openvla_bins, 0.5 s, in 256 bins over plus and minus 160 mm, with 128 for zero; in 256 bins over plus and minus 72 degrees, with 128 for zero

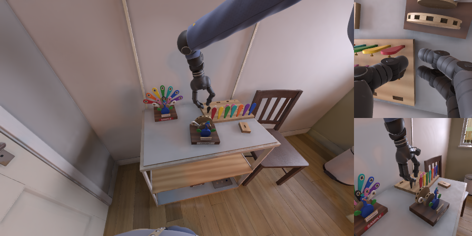R 169 -87 725, 31 76 57, -95 28 13, 14, tips 0 -19 176, 15 17 178, -15 17 178. Base. Camera 1336, 0 -75 -66

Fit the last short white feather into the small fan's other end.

172 107 161 145 181 187 23 128 128 128 128 128 128 128 128 128 128 128 128
